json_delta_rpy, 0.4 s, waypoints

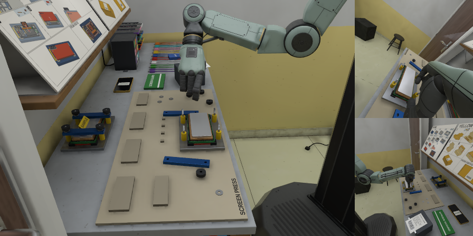R 521 -167 99, 2 5 -100, 47 88 5, 29, tips 22 23 129, 21 90 133, 8 52 89, -13 49 80. Base. Camera 853 602 504, -28 -82 -50, -94 34 -3

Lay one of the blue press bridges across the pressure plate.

{"arm": {"position": {"x": 29.9, "y": -34.2, "z": -5.1}, "rotation": {"roll": -0.9, "pitch": 0.2, "yaw": 2.9}, "grip": 0.19, "thumb": {"thumb_x": 0.8, "thumb_y": 4.6, "thumb_z": -0.5}, "index": {"index_x": 1.1, "index_y": -8.2, "index_z": -1.9}, "middle": {"middle_x": 0.0, "middle_y": 0.0, "middle_z": 0.1}, "ring": {"ring_x": 0.0, "ring_y": 0.0, "ring_z": -0.3}}}
